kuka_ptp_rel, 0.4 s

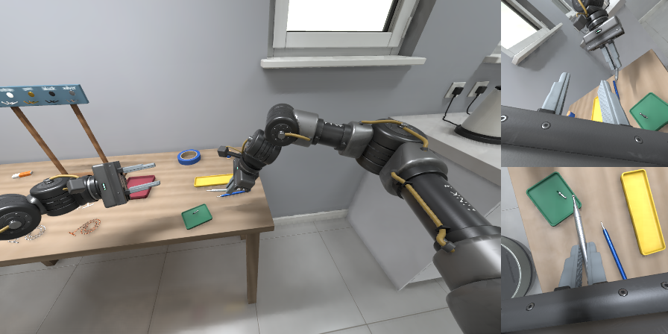R joints 94 20 -85 94 -65 -2 -105, 594 -12 102, 24 46 -85, 97 -6 24, 9. L joints 81 62 -94 104 6 34 -160, 569 196 203, 25 -97 0, -46 -12 -88, 40. Torso joints 603. Camera 137 -13 515, 80 -12 -58, -15 -99 0

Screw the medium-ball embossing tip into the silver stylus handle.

R: PTP_REL {A1 -3.38, A2 0.35, A3 -0.30, A4 -0.93, A5 -2.66, A6 0.19, A7 11.62}
R: GRIP(0.0)
L: PTP_REL {A1 -0.02, A2 0.07, A3 0.01, A4 0.10, A5 -0.01, A6 -0.03, A7 -0.02}
